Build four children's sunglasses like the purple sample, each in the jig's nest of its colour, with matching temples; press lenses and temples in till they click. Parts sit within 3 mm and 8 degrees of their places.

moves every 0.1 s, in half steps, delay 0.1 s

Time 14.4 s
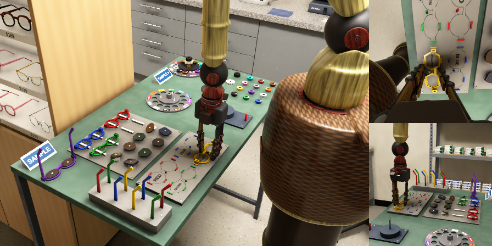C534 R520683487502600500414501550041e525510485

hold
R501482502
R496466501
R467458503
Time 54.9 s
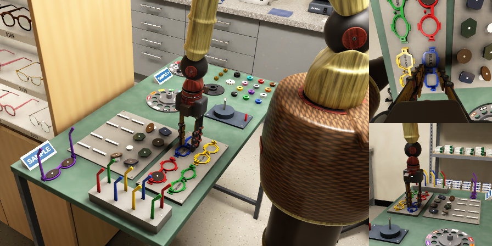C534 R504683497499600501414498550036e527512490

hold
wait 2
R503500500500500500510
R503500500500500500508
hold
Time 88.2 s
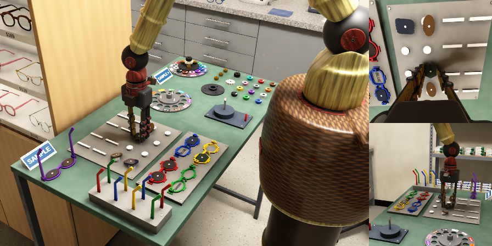C534 R461682507500600500414500551035e513523493

hold
R506480501
R514466499
R544466491499500498500
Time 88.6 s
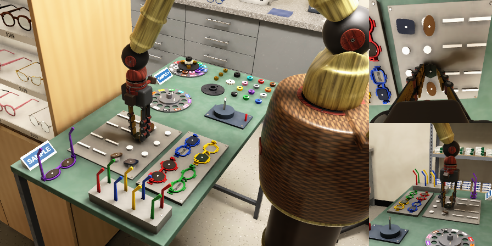C534 R462679507500600500414500551035e515520493

R576478483498500497500
R599490480498500497500
R605494481
R608498478499500496500
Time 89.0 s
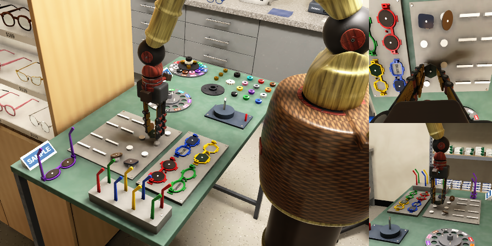C534 R480677503501600499414502551035e522513492

R608498478499500496500
R608498478499500496500
R608498478498500497500
R609498477498500497500
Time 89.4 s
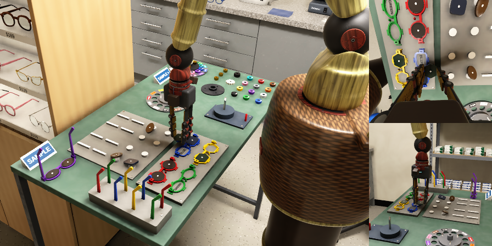C534 R502677499504600498414504551035e529508491

R606498479498500497500
R589500483499500496500
R566502486499500496500
R539506492
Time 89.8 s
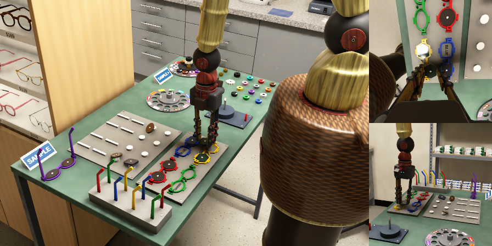C534 R520677495506600497414506551035e533506491

R520508497499500498500
R509506498499500498500
hold
hold
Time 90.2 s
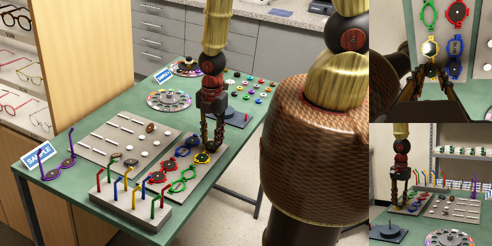C534 R522679494507600497414507551035e533507492

hold
hold
hold
R501506502
R501512502
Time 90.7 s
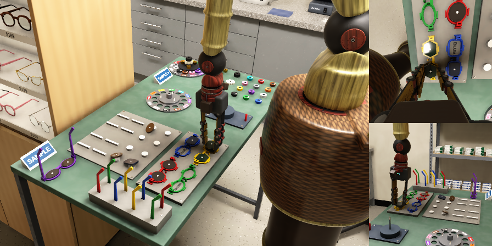C534 R522679494507600497414507551035e533507492

R503514500
R501508502
hold
R501498502
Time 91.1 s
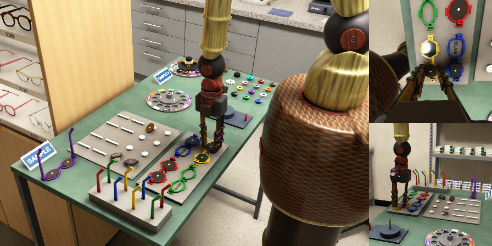C534 R522682494507600497414507551035e531509492

R503500500503500508500
R503500498507500512510
R504498499506500511506
R502498499
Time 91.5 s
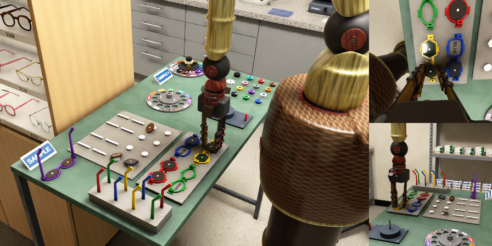C534 R523682494501600500414501551035e532509491

hold
hold
R503498500
hold
hold
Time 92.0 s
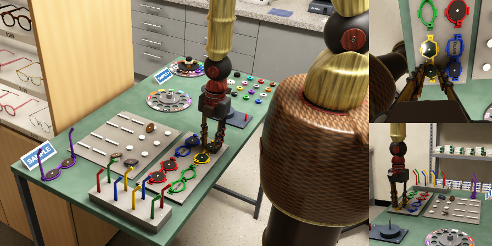C534 R522682494501600500414500551035e532509491

hold
hold
hold
R503490500
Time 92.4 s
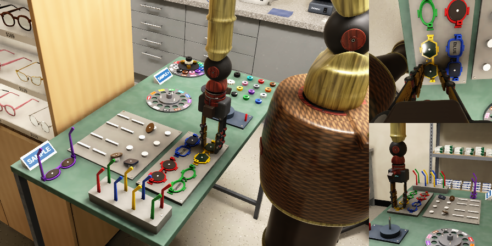C534 R522682494501600500414500551041e532509491

R504484502500500500481
hold
hold
hold
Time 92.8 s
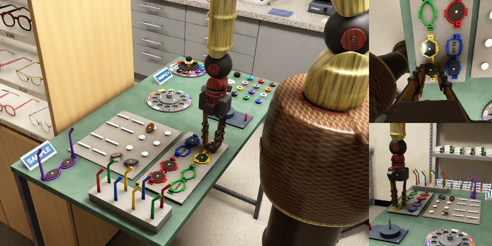C534 R523680494501600500414500551023e532507491

hold
hold
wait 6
R503506500
R503514500500498500500
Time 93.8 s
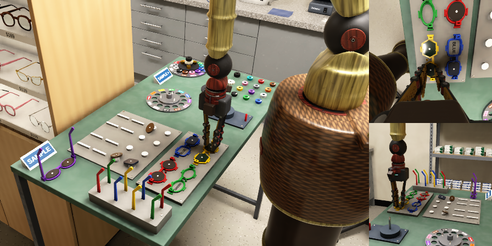C534 R523680494501600500414500551022e531508491

R503522500
R501528502
R503530500
Re512532496
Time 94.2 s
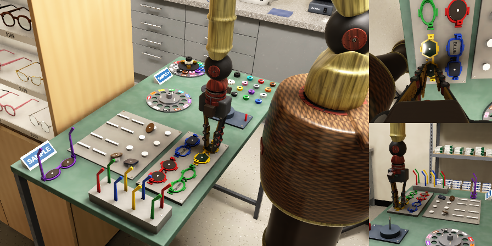C534 R523682494500600500414500551022e531509492

R503516500500500500500
R503504500
R503502500
hold
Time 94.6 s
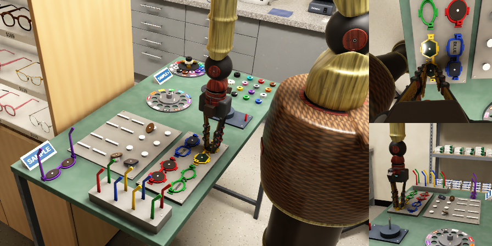C534 R523682494500600500414500551022e532509491

hold
R503490500500508500500
R500480500500518500500
R486470496500528500500
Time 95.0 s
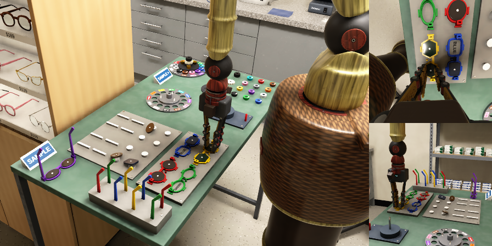C534 R523681494500600500416500554022e532507491

R471468492500534500520
R456476486500538500500
R448488485500538500500
R452496487500530500500
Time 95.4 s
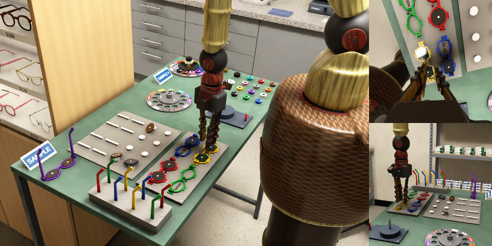C534 R516675492500600500431500573022e526503489

R463498491500524500500
R468496492500520500500
R468494492501520502500
R464496490501524502500
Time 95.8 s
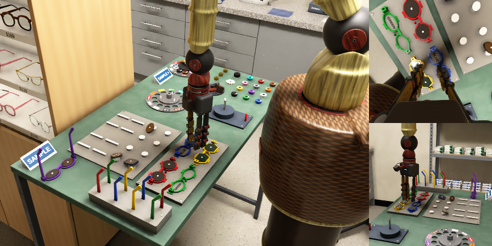C534 R507675490500600500445501584042e521503487

R458498490500526500500
R452498487500528500500
R443498486500534500500
R442498485499538496500
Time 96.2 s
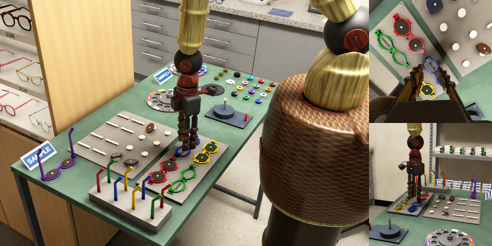C534 R498675488500600500462500593042e518504484

R441496483498538491500
R441496483494538489500
R441498483494538489500
R439498484494538489500
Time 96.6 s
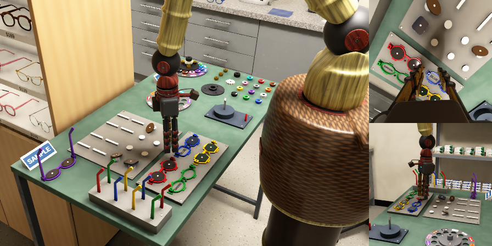C534 R485675484507600497490504599042e514508482

R439496484491538489500
R442496485490538490500
R442496485491538492500
R442498485491538492500
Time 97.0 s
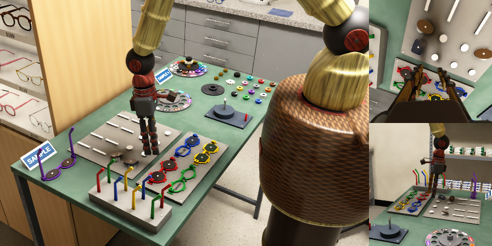C534 R472675481513599489517509598042e509514482

R439500484491538492500
R448504485489540493500
R457506488488540494500
R474508493489534496500
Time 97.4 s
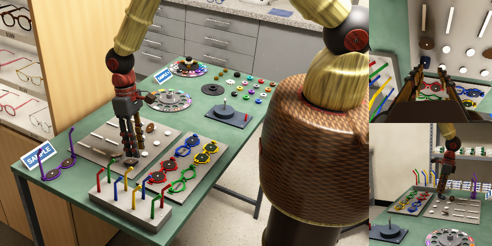C534 R460676477515597479545513589042e505521484

R489508499492524496500
R498504501494514499500
hold
hold
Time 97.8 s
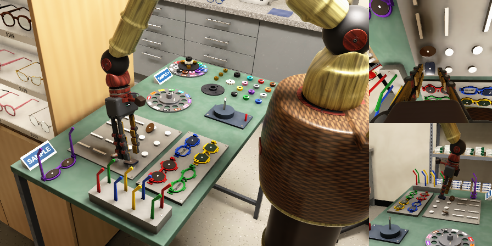C534 R457678476513595471558516580042e504523487

hold
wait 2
R501498502
hold
hold
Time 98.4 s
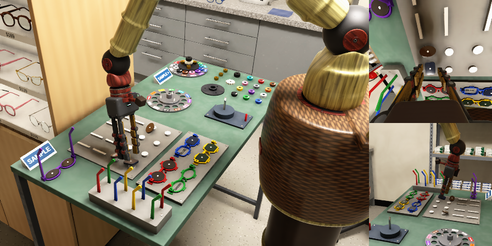C534 R457678476513595471558516580042e504523487

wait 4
R505508496
R507518492
R507522492
R503514495
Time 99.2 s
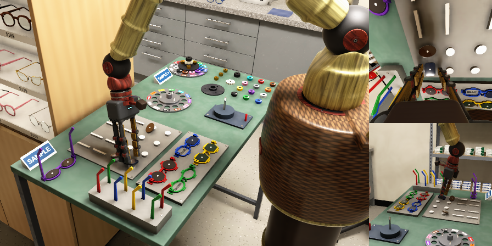C534 R457681475513595472558516580042e503526486

R503506498
R502502499
hold
R503498500500500500486
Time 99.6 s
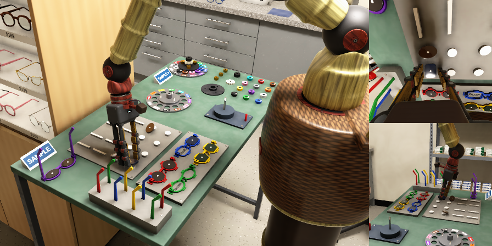C534 R457683475513595471558516580042e502527486

hold
hold
hold
hold
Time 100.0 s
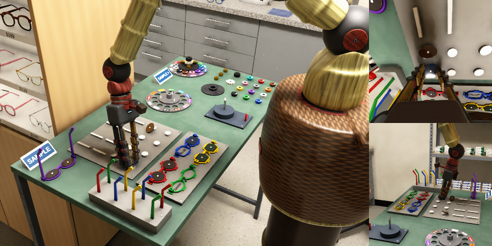C534 R457683475513595472558516580033e502527486

hold
hold
R504496502500500500495
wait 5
R501490502500492500500
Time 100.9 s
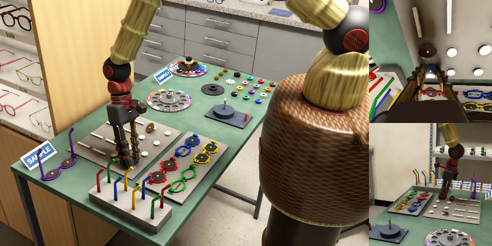C534 R458683475513595472558516580033e502527486

R501482502500482500500
R504472502501472502500
R511468504504466505500
R526472510505462506500
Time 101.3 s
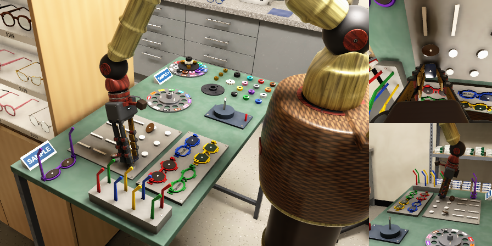C534 R458679475516596475543516589033e503524484

R537480514506462508500
R545490515506462508500
R544494516505462509500
R544498516505462509500
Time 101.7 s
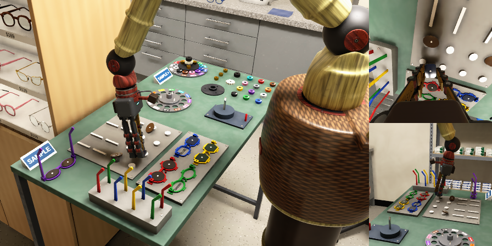C534 R466676478516597484516514598033e507518482

R542498518505462509500
R544498516505462509500
R544498516503462510500
R542496515502462512500
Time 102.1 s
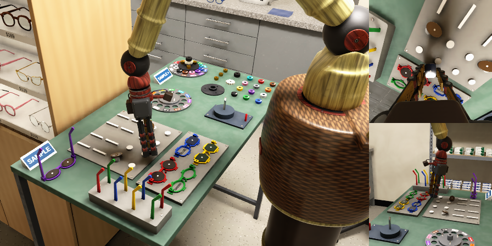C534 R475677481512599490488511599033e510513482

R544496516500462510500
R544496516500462510500
R544496516500462510500
R544498516500464510500
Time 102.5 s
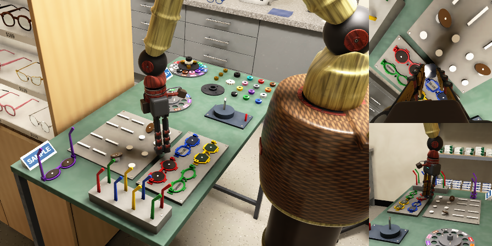C534 R483676484507600493460509591033e514509483

R544498516501464507500
R542498515500462503500
R542498515498462501500
R542500515500464500500
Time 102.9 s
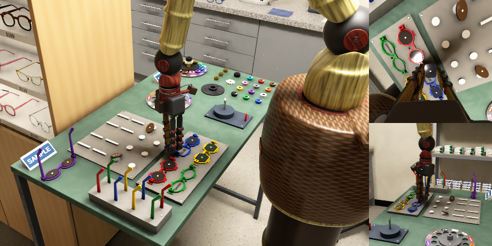C534 R492677487505600494437508577033e517507486

R542500515500464500500
R536504513500462500500
R525506509500464500500
R514508504500472500500
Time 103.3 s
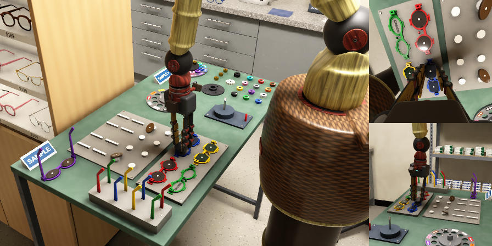C534 R499678490506600496419507558033e518507488

R507506502500482500500
R501502502500490500500
hold
hold
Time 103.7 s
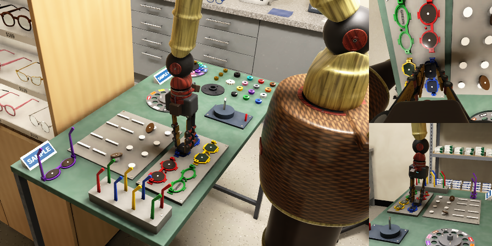C534 R499679490507600496414508551033e517508488

R503496500
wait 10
R503504500
R503512500
R503514500
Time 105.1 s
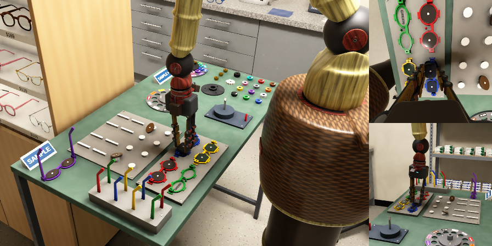C534 R499680490507600496414508551033e516509488

R503508500
R501502502
R501498502501500502500
R504500502503500508500
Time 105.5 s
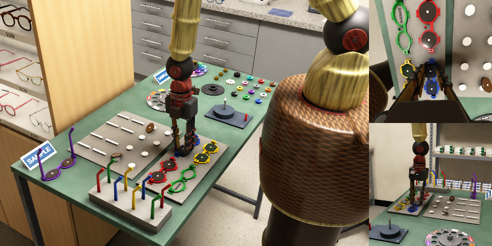C534 R499682490506600496414507551033e516510488

R506500501507500512510
R504500499506500511506
hold
hold
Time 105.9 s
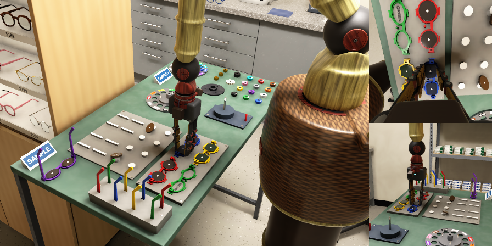C534 R499682490500600500414500551033e516510486

R501498502
hold
hold
R503490500
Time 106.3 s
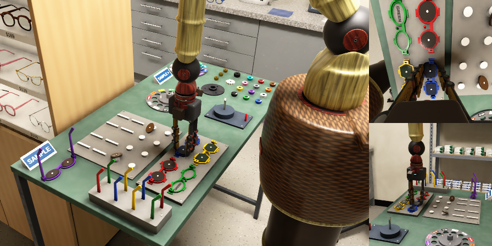C534 R499682490500600500414500551039e516510486

R503484500500500500481
hold
R503492500
hold
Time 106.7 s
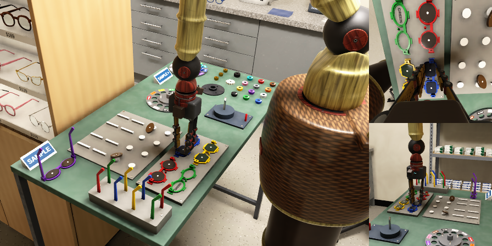C534 R499680490500600500414500551025e517508486

hold
hold
R503506500
R503514500500498500500
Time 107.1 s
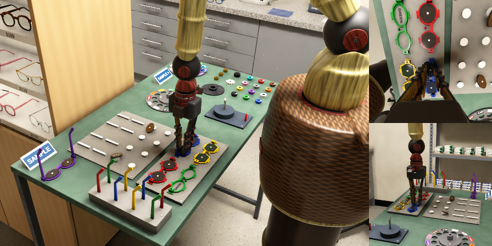C534 R499681490500600500414500551020e517509486

R503522500
R501528502
R501530502
R501528502
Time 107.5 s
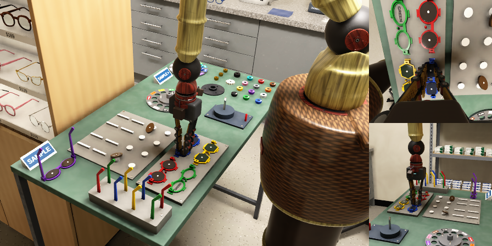C534 R499682490500600500414500550020e516510486

R501516502
R501504502
R501498502
hold
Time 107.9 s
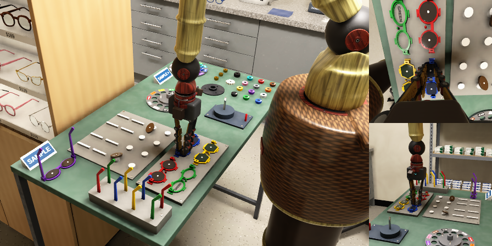C534 R499682490501600500414501550020e516510486

hold
hold
hold
R501484502500496500500
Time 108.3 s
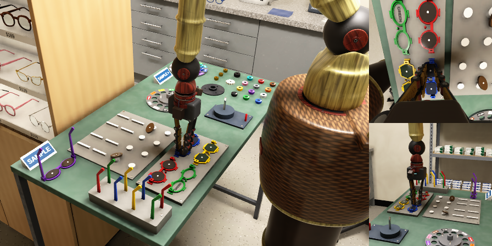C534 R499682490500600500413500550021e516509486

R497468505500492500500
R476464524500488500500
R458474544500486497516
R439484559503486490500
